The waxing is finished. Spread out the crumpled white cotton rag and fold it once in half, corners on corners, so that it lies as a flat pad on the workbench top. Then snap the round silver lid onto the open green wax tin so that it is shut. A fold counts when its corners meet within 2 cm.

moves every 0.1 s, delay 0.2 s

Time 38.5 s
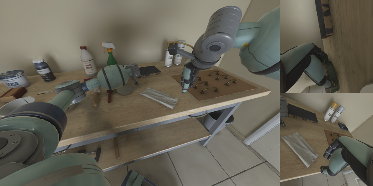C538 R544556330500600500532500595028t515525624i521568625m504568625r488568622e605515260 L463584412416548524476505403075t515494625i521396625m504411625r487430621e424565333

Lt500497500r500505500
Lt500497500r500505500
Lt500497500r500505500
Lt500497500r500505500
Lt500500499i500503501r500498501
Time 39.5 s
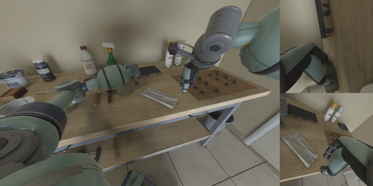C538 R544556330500600500532500595028t515525624i521568625m504568625r488568622e605515260 L463584412416549524476505403062t516485625i521402627m504413626r487414622e424565333

L521471484493506487500t500531496i500487495m500478497r500482497
L518473480493507487500t500521495m500485497r500486496
L511481480493507486500r500493498
L505489481492506486500t500503498
L502492482492506486500
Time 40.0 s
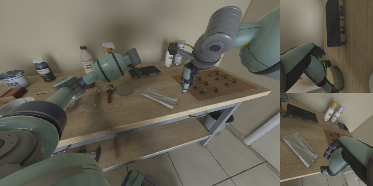C538 R544556330500600500532500595028t515525624i521568625m504568625r488568622e605515260 L473572405431568526465500406096t515516621i521389622m504389622r487390619e424561334

L501493481492506486500
L500495479492507486500
L500495478492507486500
L500495477492506486500
L501495476492506486500
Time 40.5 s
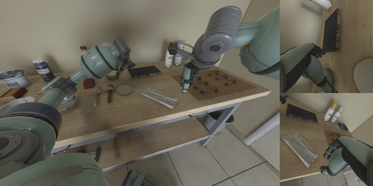C538 R544556330500600500532500595028t515525624i521568625m504568625r488568622e605515260 L475570395455587521453497412096t515518620i521389621m504388622r487388619e416561331

L501495475492507486500e487500493
L500495475492507485500
L499495476492506486500
L500495476492506486500
L501496476492507486500
